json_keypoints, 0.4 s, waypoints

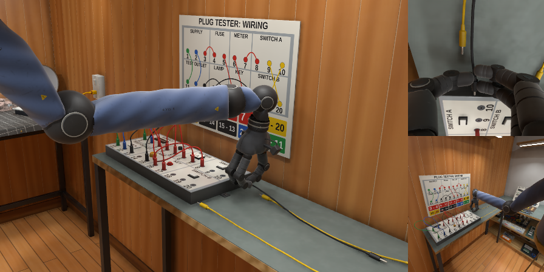R 926 -206 36, -8 12 -99, -98 -20 6, 1, tips 0 -15 159, 15 6 160, -15 12 160. Base. Camera 244 -1148 546, 47 83 -30, 87 -49 1
{"arm": {"points": [936.3, -220.4, 154.2, 936.6, -203.7, 34.9, 916.0, -207.8, 36.2], "thumb": [0.0, -14.6, 158.9], "index": [15.2, 5.8, 159.5], "middle": [-15.2, 12.2, 160.2]}, "base": [0.0, 0.0, 0.000]}

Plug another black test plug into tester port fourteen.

{"arm": {"points": [922.1, -186.0, 220.7, 928.7, -174.1, 101.0, 910.2, -181.6, 100.9], "thumb": [0.0, -10.6, 156.9], "index": [15.2, 4.4, 158.8], "middle": [-15.2, 9.9, 159.2]}, "base": [-0.1, 0.0, 0.000]}
